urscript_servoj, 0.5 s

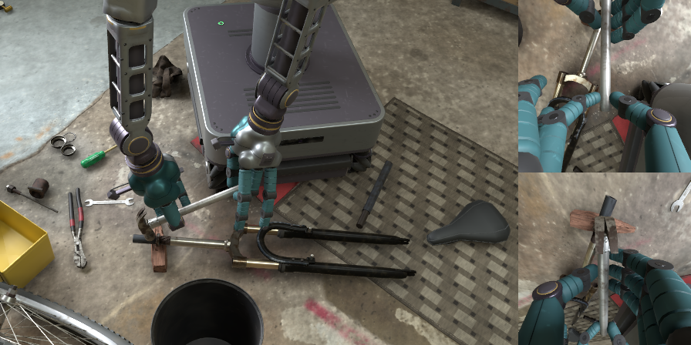R joints 34 104 -21 58 43 21 101, 455 -379 145, -5 24 -97, -99 -17 1, 14, tips 0 -25 231, 37 17 234, 0 17 234, -37 17 234. L joints -24 118 -11 71 157 10 -119, 430 -206 193, 4 -26 -97, -98 -17 0, 15, tips 0 24 231, 37 -125 232, 0 -20 234, -37 -125 232. Torso joints 15. Camera 1372 -420 1402, -62 18 -76, 20 98 7
servoj([0.6019, 1.8190, -0.3745, 1.0193, 0.7526, 0.3615, 1.7565]) # right
rq_move(238) # right
set_thumb([0.000, -0.025, 0.231]) # right
set_index([0.037, 0.017, 0.234]) # right
set_middle([0.000, 0.017, 0.234]) # right
set_ring([-0.037, 0.017, 0.234]) # right
servoj([-0.4198, 2.0523, -0.1894, 1.2464, 2.7445, 0.1772, -2.0771]) # left
rq_move(236) # left
set_thumb([0.000, 0.024, 0.231]) # left
set_index([0.037, -0.125, 0.232]) # left
set_middle([0.000, -0.020, 0.234]) # left
set_ring([-0.037, -0.125, 0.232]) # left
set_torso([0.015])

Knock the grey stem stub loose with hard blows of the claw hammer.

servoj([0.5082, 1.7476, -0.3643, 1.2057, 0.7910, 0.1517, 1.7684]) # right
rq_move(255) # right
set_thumb([0.000, -0.008, 0.224]) # right
set_index([0.037, 0.009, 0.231]) # right
set_middle([0.000, 0.007, 0.231]) # right
set_ring([-0.037, 0.007, 0.231]) # right
servoj([-0.4173, 2.0545, -0.1867, 1.2385, 2.7393, 0.1699, -2.0770]) # left
rq_move(254) # left
set_thumb([0.000, 0.007, 0.224]) # left
set_index([0.037, -0.124, 0.232]) # left
set_middle([0.000, 0.008, 0.222]) # left
set_ring([-0.037, -0.124, 0.233]) # left
